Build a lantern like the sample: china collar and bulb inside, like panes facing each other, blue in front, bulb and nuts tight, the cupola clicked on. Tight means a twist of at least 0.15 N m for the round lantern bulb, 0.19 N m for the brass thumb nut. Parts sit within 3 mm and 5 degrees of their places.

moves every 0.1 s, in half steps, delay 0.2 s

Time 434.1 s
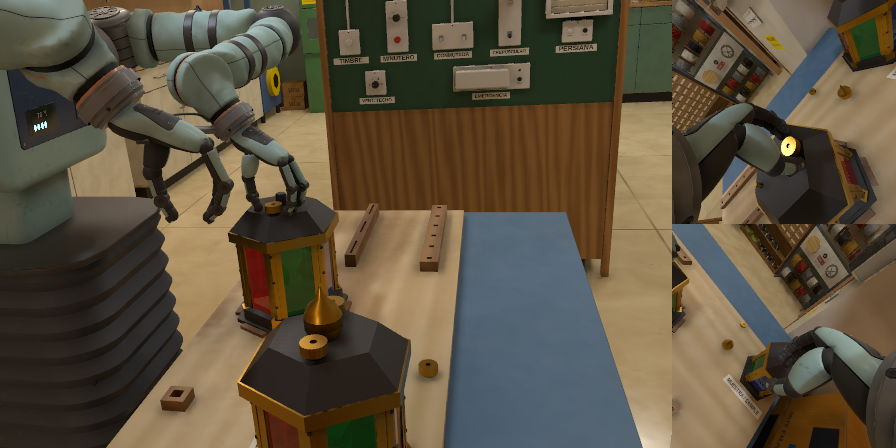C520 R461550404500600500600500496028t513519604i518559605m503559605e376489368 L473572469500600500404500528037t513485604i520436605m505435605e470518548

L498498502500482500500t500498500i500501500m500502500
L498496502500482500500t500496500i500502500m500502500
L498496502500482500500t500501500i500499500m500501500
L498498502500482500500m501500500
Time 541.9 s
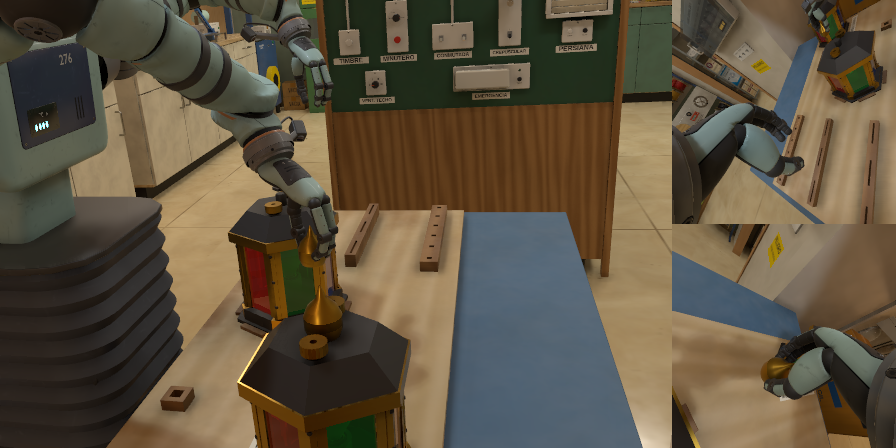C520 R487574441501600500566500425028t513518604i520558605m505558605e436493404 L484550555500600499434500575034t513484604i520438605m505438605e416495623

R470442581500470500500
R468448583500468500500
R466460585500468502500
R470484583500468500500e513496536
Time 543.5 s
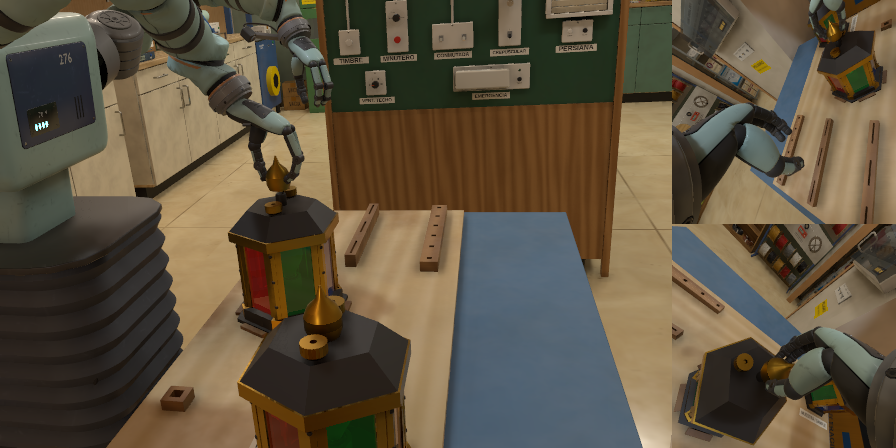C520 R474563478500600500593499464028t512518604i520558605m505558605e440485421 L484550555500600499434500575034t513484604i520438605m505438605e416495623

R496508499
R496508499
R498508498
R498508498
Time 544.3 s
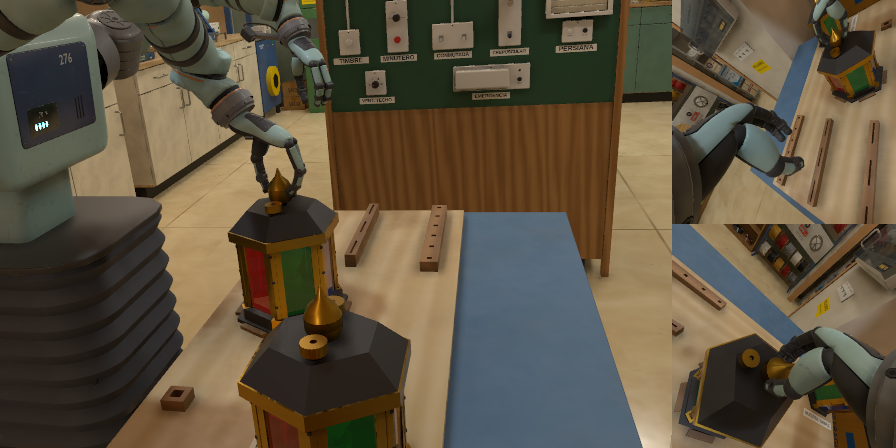C520 R474568478500600500593500464028t512518604i520558605m505558605e441488422 L484550555500600499434500575034t513484604i520438605m505438605e416495623

hold
R498498498t503526492i498486496m500487495
R498502498t504533487i498482494m500484493
R498508498t504534486m500483493
R498510498
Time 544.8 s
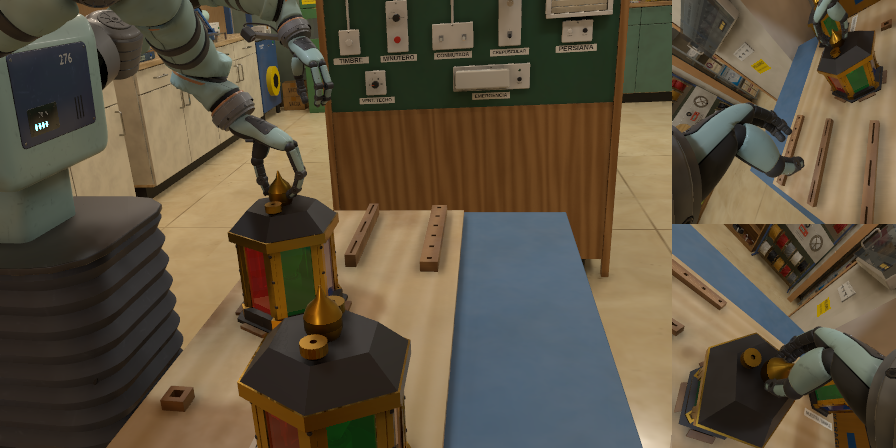C520 R474569478500600500593500464028t512518604i520558605m505558605e441489422 L484550555500600499434500575034t513484604i520438605m505438605e416495623

R498510498
R498512500
R498514500t505534487
R498516498
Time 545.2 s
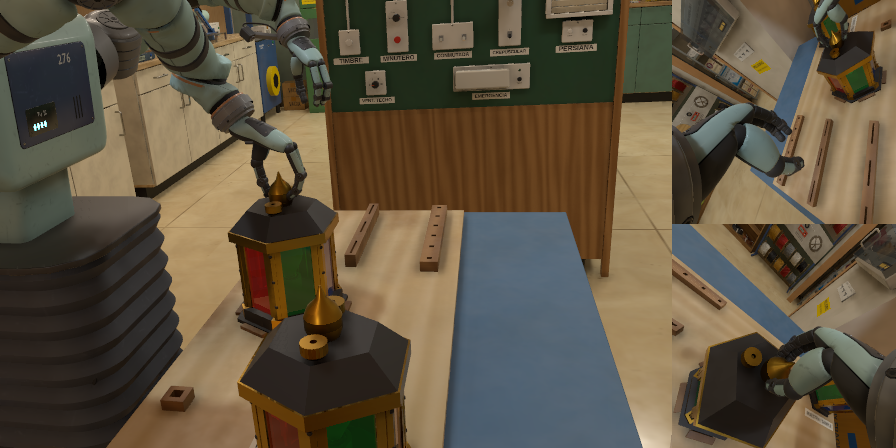C520 R474569478501600500593499464027t512519604i521557605m506558605e441489423 L484550555500600499434501575034t513484604i520438605m505438605e417495623

hold
hold
R498514500
R498516500
hold
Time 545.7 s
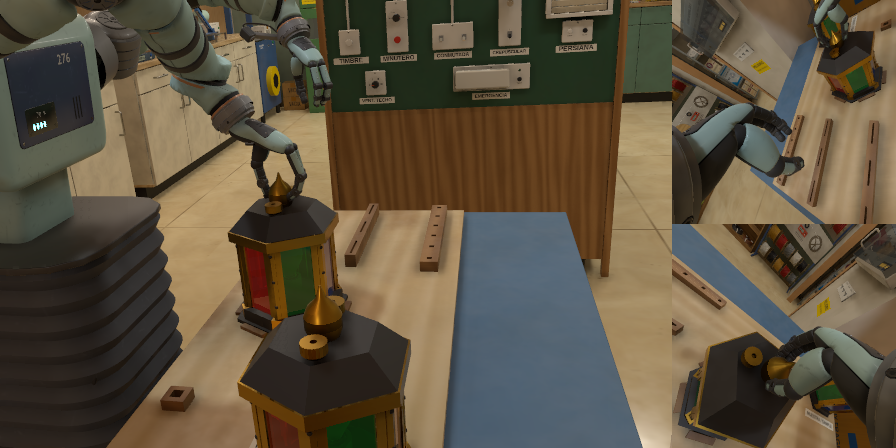C520 R474570478501600500593499464027t512519604i521557605m506558605e441489423 L484550555500600499434500575034t513484604i520438605m505438605e417495622

hold
hold
R498514500
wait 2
R498508500
R498502500
R498494500
R498490500
R498490500
hold
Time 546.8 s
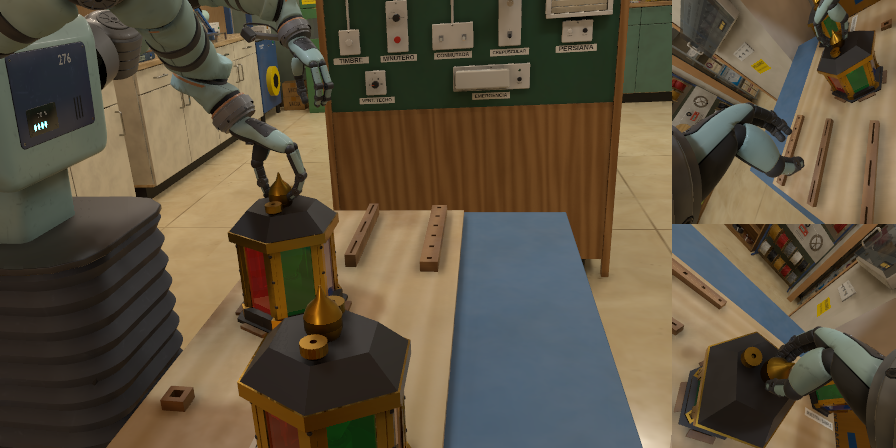C520 R474570478500600500593500464027t512518604i521557605m506558605e441489423 L484550555500600499434500575034t513484604i520438605m505438605e417495623

hold
R496496499500500500500t504534486
hold
hold
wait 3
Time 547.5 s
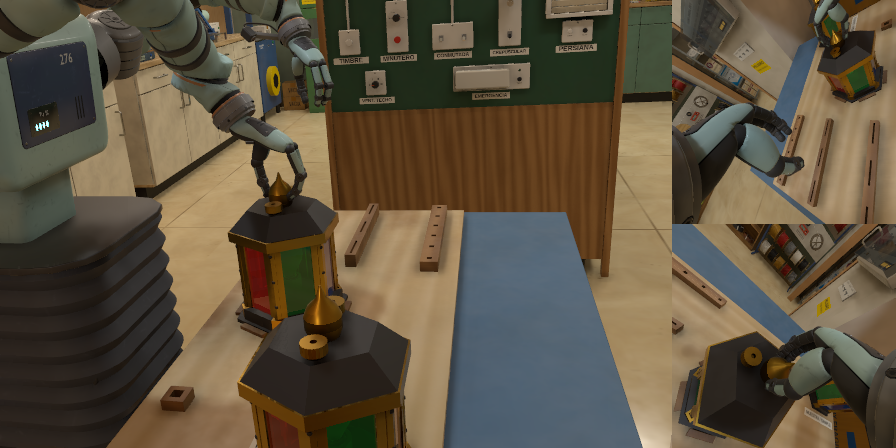C520 R474569478500600500593500464027t512519604i521557605m507558605e441489423 L484550555500600499434500575034t513484604i520438605m505438605e416495623

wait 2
Rt502525492i498488496m498488495
Rt501507499i499496499m499496499
Rt500499500i500501500m500501500
Rt500499500i500501500m501501500
Rt500498500i500501500m501502500
R498498498t500498500i500502500m501502500
Rt500494500i500506500m500505500
Rt501491500i499511500m499510500
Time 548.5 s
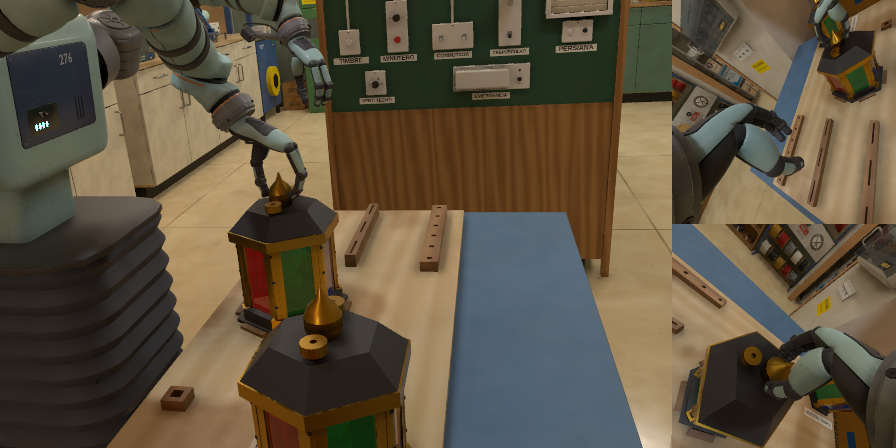C520 R474569478500600500593500464033t512516604i521560605m507561606e441489423 L484550555500600499434500575034t513484604i520438605m505438605e416495623

Rt501493500i499509500
Ri499505500m499505499
Rt500499500
hold
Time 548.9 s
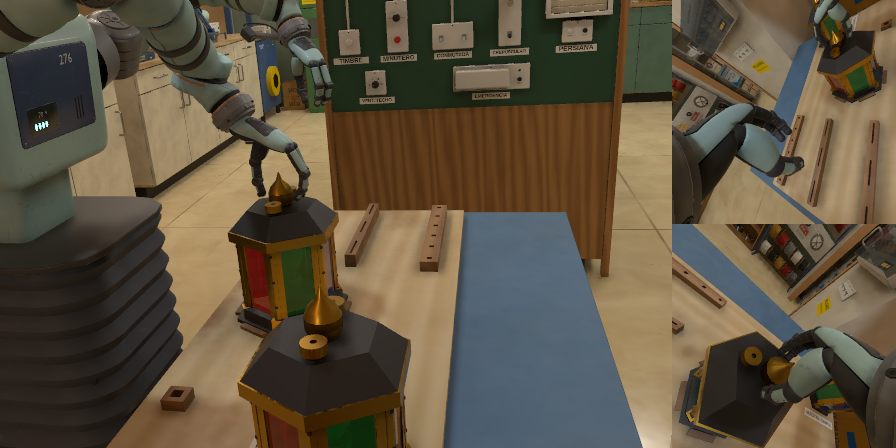C520 R474569478500600500593500464050t513508604i521570605m506570606e441489423 L484550555500600499434500575034t513484604i520438605m505438605e416495623

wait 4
R498490498
R498468498
R497446496
R496436487500498500500
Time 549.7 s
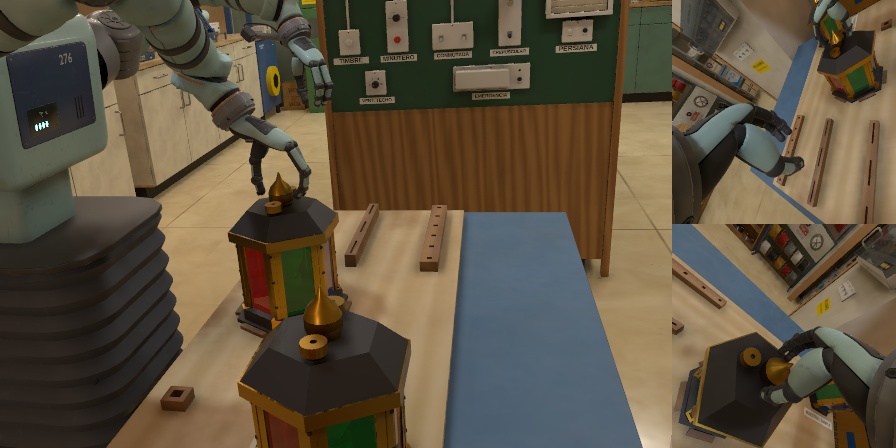C520 R474568478500600500593500464051t512508604i520571606m506571605e441488423 L484550555500600499434500575034t513484604i520438605m505438605e416495623

R490438469500496500500
R487450437500492500500
R484466409500488500500
R479478396500488500500
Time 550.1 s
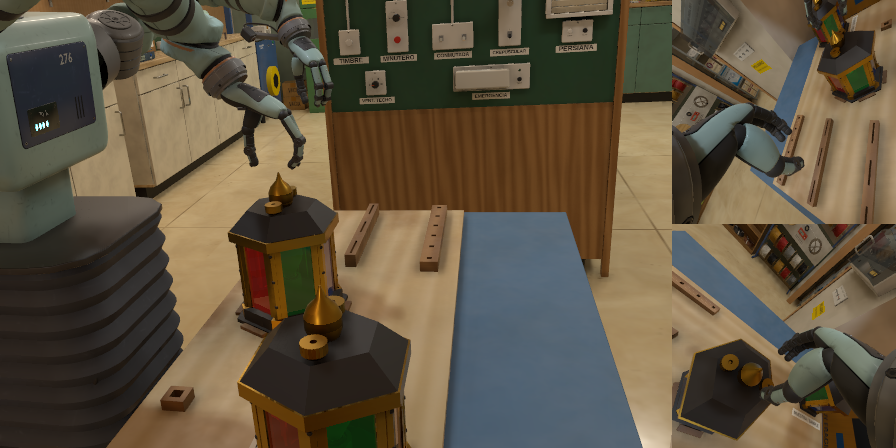C520 R473555474500600500594500466051t512508604i520571606m506571605e436480417 L484550555500600499434501575034t513484604i520438605m505438605e416495623

R479484394500488500500
R480488396500486500500
R480490398500486500500
R480490398498488500500
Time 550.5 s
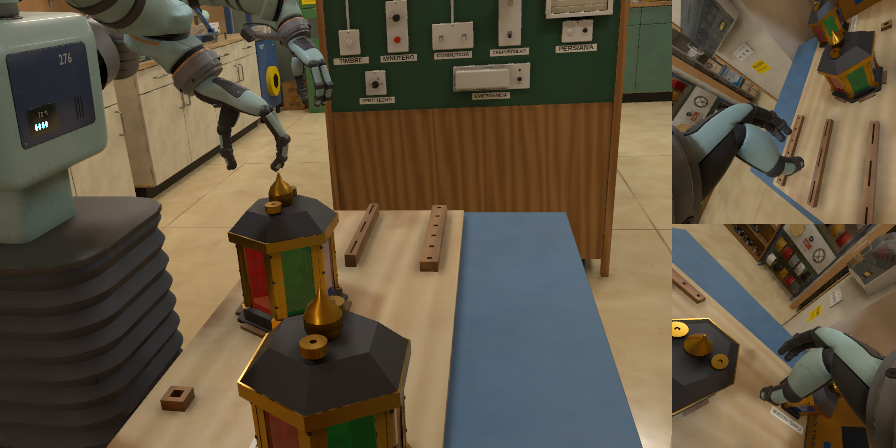C520 R470551451501600500597499476051t512508604i520571606m506571605e422478396 L484550555500600499434501575034t513484604i520438605m505438605e416495623

R480492396498488500500
R480494396500488500500
R480494398500488502500
R483494402498488500500
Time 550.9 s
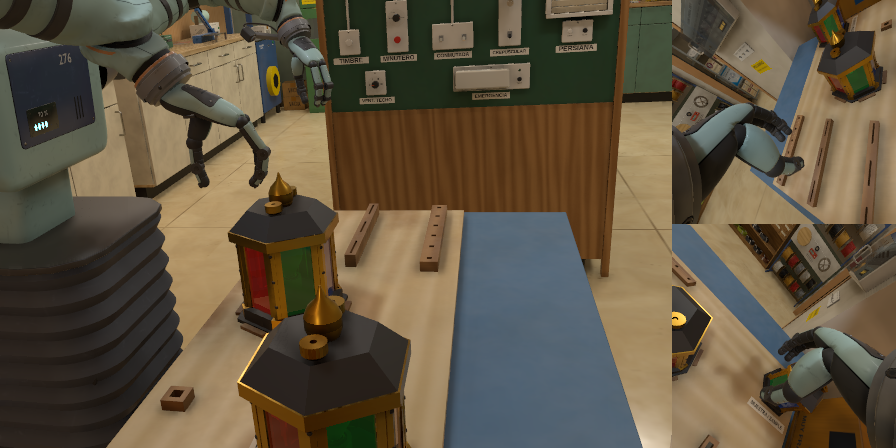C520 R466550429501600500599499486051t512508604i520571606m506571605e401482377 L484550555500600499434501575034t513484604i520438605m505438605e416495623

R484494409500488500500
R485496429500492500500
R490496453498494500500
R494498479
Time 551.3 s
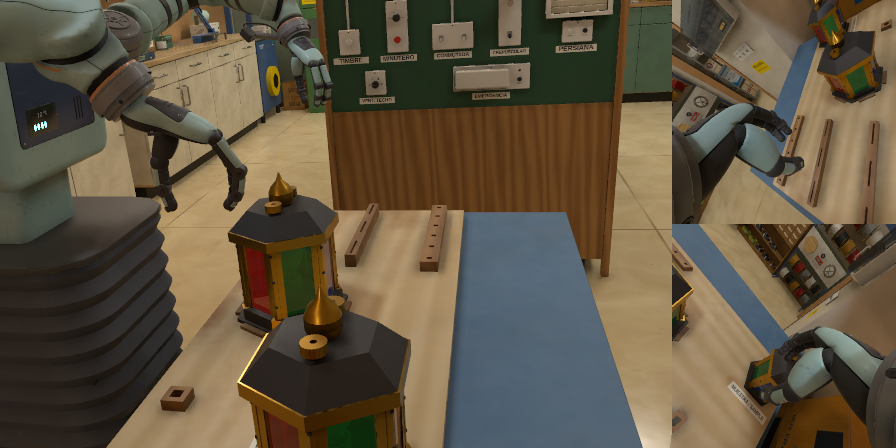C520 R462549408501600501600499495051t512508604i520571606m506571605e380488368 L484550555500600499434500575034t513484604i520438605m505438605e416495623

hold
hold
hold
R498496500
